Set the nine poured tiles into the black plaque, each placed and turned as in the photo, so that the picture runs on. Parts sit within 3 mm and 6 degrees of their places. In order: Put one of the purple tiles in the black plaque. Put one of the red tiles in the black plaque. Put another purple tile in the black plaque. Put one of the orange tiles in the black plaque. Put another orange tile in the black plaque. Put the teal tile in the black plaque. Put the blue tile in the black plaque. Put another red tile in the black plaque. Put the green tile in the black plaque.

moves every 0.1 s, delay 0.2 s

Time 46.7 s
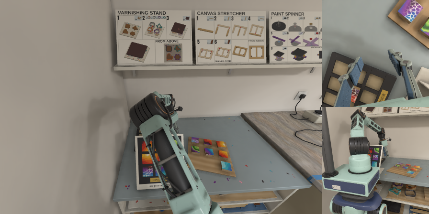C532 R527651418519597516561501420068e496552327

R544501494500529499500
R544502494500529498500
R541503494500527498500
R537504494500524499500
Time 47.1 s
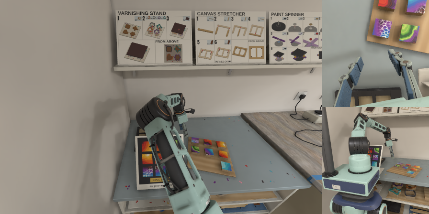C532 R546651416525597505520500402068e500559333

R528506496500518499500
R520506497500513499500
R510505499500507500500
R504503499500503500500
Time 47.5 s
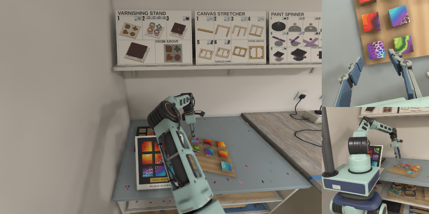C532 R561653413527596496487500401068e508565339

R501502500
hold
hold
hold
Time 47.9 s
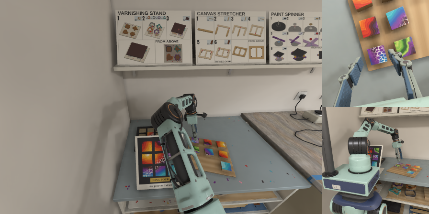C532 R565655413527596493477500403068e510567340

R501503499
R502508497500499500500
R503515496
R503521497500499499500
R502521499500499499500
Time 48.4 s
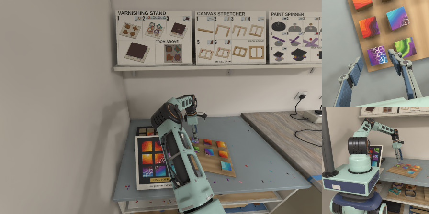C532 R565656412527596494478500402068e510567340

R501517499
R501510499
R500505500
R500502500
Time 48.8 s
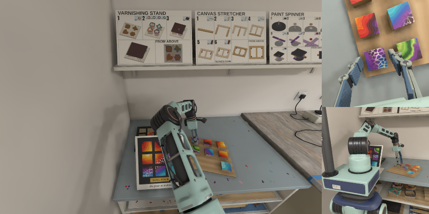C532 R566665411528596494479500402068e509571341

hold
hold
hold
R499500500500500500460
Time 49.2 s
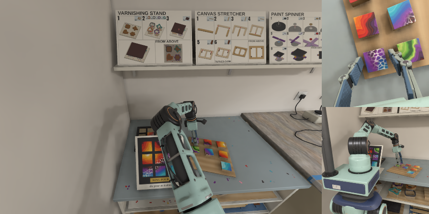C532 R567666411528596494479500402068e509571341

R500500500500500500460
R500500500500500500460
R500500500500500500460
R500500500500500500460
R500500500500500500490
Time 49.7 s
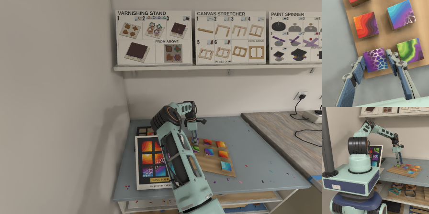C532 R566666411528596494479500402055e509571341

R500500500500500500490
R500500500500500500490
R500499500
R500496500
R500491500
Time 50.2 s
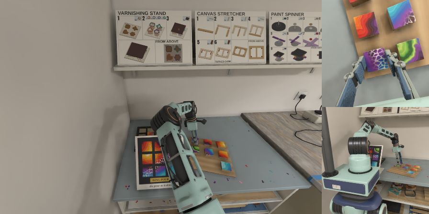C532 R566666411528596494479500402050e509571341

R500485500
R498482501500496500500e496492496
R493483502499490500500
R488486502499484500500
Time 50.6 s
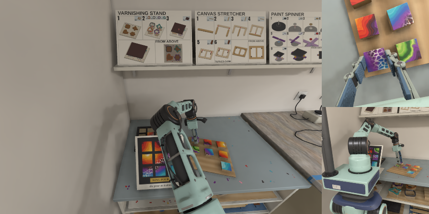C532 R566663411528596494479500402050e509569341

R483488503499477499500
R481490504499472499500
R479492506499469499500
R479494506499468500500
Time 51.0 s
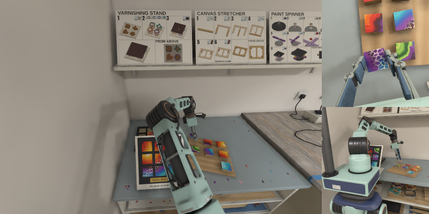C532 R562656412528596500503499400050e505563337

R479494506500468500500
R479495507500469500500
R479496507500469499500
R480497507500468499500e505484491
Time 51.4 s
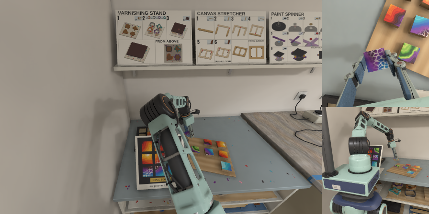C532 R552653415526596513549498413050e502553331

R481497507500468499500
R480497507500468499500
R480498508500469500500
R480499507500468500500
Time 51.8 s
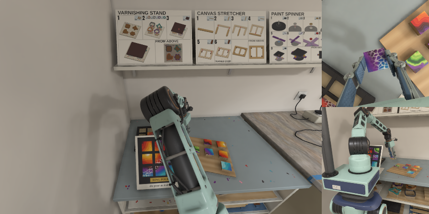C532 R545651418520595523580497441050e505545327

R480499507500468500500
R480498507500468500500
R480499507501469500500
R480499507501468500500
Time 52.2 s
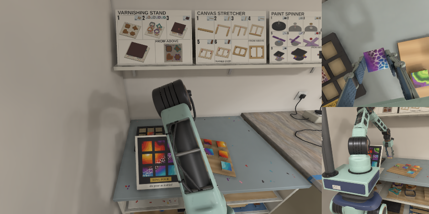C532 R535650421506595530600496491050e513540326

R480500506501468500500
R480501506501468500500
R480501506501468501500e518508510
R479501506500468501500e516511511
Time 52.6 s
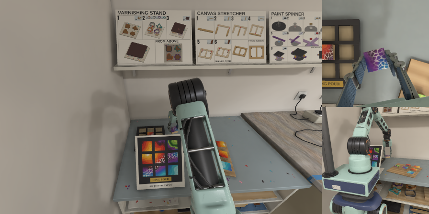C532 R526650424492595531592495538050e523539327

R478502505501468501500e516513511
R479503504501468501500
R478503503501468501500
R479504502501469501500
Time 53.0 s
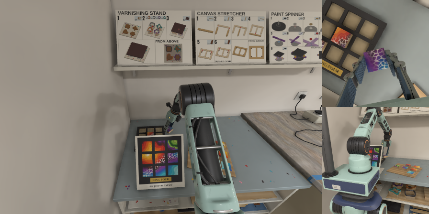C532 R517651427478594525563495577050e530544332

R479505501501471501500
R481505501501474501500
R484506500501478501500
R488507499501483501500
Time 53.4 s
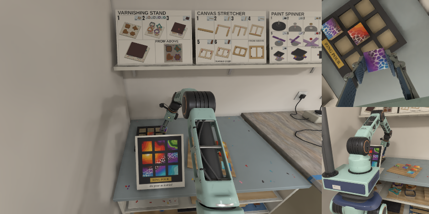C532 R508652427468594513522494597050e534552338

R491508499501488501500
R495507500501494500500
R498504500500497500500
R499502499
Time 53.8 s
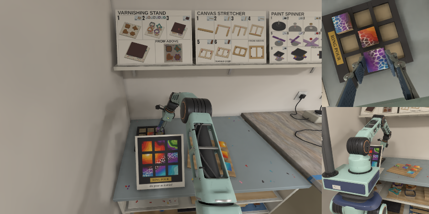C532 R502654427465594505496493600050e534560341

R500501500
hold
hold
hold
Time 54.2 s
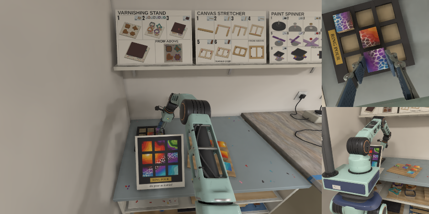C532 R501656427465593504492493599050e534562342

R499502499
R499504499
R499508499501499500500
R499511498
R499512498
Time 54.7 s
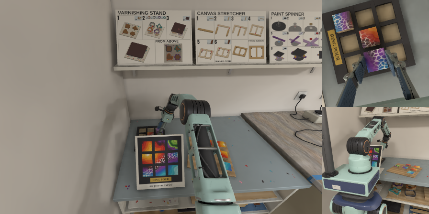C532 R501657427465593504492492599050e534562342

R500510500
R500507500
R500503500
R502501499
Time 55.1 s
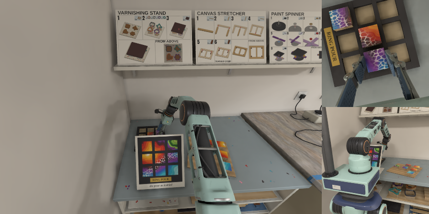C532 R501662427465593504491492599050e534563343

R503501498
R502503500498500498500
R499504501495500495500
R498506502495500494500
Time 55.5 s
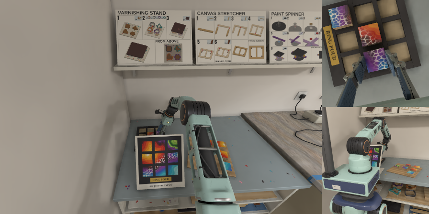C532 R501663426465593504491492599050e534563343

R498505501497500495500
hold
R500501500
hold
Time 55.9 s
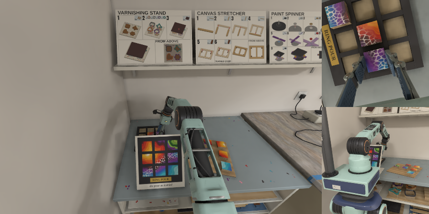C532 R501665427472596498491499600050e530570345

R500501500499500500500
hold
hold
R500501500500500500510
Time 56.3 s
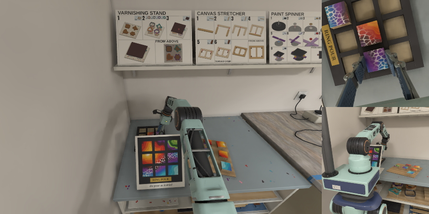C532 R501665427472596498491500600050e530571345

R500501500500500500505
hold
hold
hold
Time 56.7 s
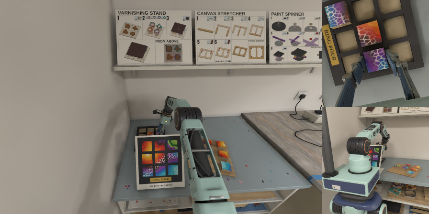C532 R501665427472596498491500600056e530571345

R500498500
R500496500
R499491500
R500487500500500500512
R506486499
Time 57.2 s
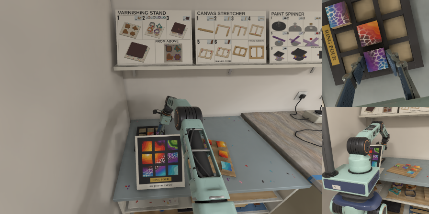C532 R501664427472596498491500600056e530571345

R516486498500501500500
R529486495500503501500
R539487491500504501500
R548489487500505501500
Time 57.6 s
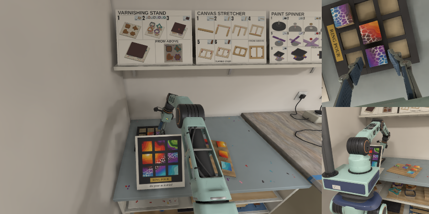C532 R504658426472596498492500600068e531566344

R552491484500505501500e524475488
R554493481499505501500
R553494479499505500500
R554495478500505500500
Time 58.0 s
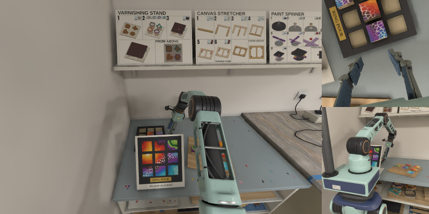C532 R524654421470595501499499600068e542555339

R552495476500505501500
R551497475499505501500
R551498474499505501500
R549498474499505501500
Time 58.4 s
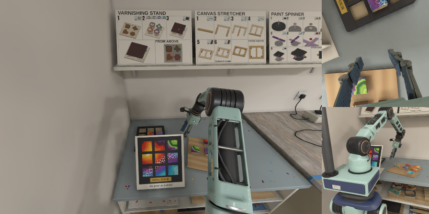C532 R547651412469595503506499600068e553547332

R551499473499505500500
R551499473500505500500
R550500473500505501500
R550501473499505501500
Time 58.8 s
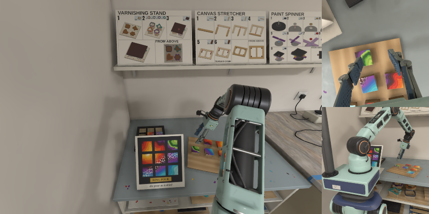C532 R566651401468595505513500599068e564542325

R550502474499505501500e519501490
R547503476500505500500
R541505480500504500500
R532506485500503500500
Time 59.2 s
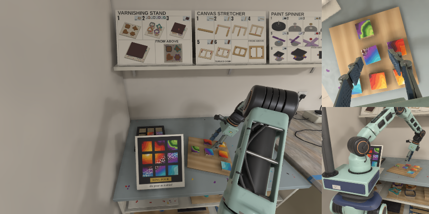C532 R589651390467594507521500598068e574541319

R523506490500503500500
R512504495
R504503498
R501502500
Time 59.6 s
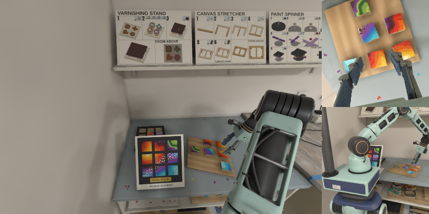C532 R606653381467594510527500596068e581543316

R500501500
hold
hold
R498504500
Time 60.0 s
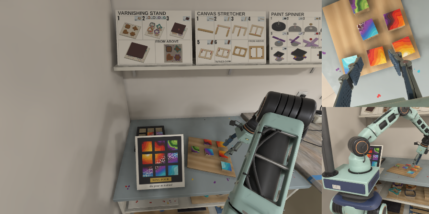C532 R607654381468594510528500596068e582544316

R497509501
R496515501
R497519501500501500500
R498520501
R500517501
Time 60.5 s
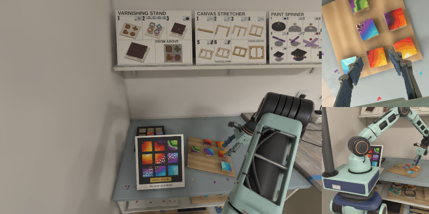C532 R606657381468594510528500596068e582545317

R501510500
R501504500
R500501500
R500501500
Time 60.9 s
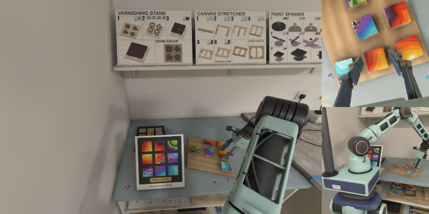C532 R606665381467594510528500596068e583549319

hold
hold
R500500500500500500460
R500500500500500500460
R500500500500500500460
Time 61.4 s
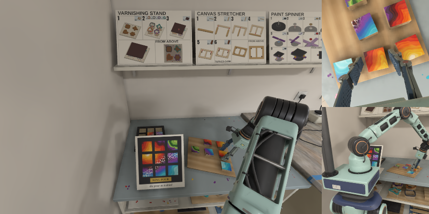C532 R606665381468594510528500596068e584549319

R500500500500500500460
R500500500500500500490
R500500500500500500490
R500499500500500500490
